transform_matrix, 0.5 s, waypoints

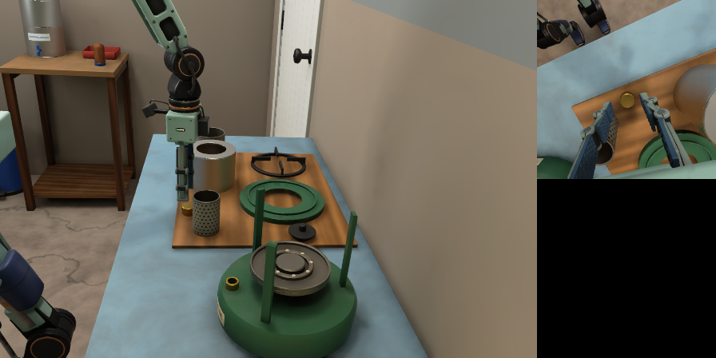R 446 162 81, 0 0 -100, 13 99 0, 51. Base. Camera 497 -784 568, 13 89 -44, 99 -11 7
matrix: -0.992 0.127 -0.001 0.446 0.127 0.992 0.000 0.162 0.000 0.000 -1.000 0.081; gripper: 0.051
base: 0.000 0.000 0.000

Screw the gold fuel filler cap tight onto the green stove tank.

matrix: -0.992 0.127 -0.001 0.447 0.127 0.992 0.000 0.162 0.001 0.000 -1.000 0.051
